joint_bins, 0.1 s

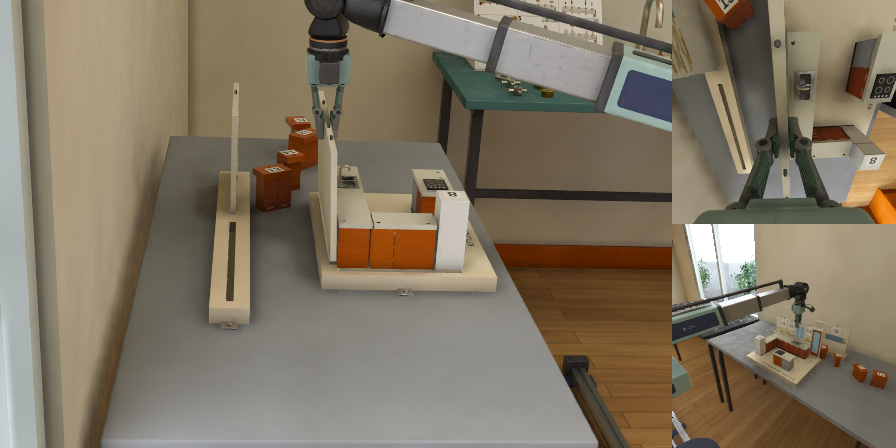R joints 18 101 158 158 -1 -102 72, 770 -234 183, -3 -2 -100, -100 -1 3, 10. Torso joints 662. Camera 896 1551 717, -8 -93 -37, -100 6 5

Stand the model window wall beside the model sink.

129 127 127 127 129 129 127 0 128
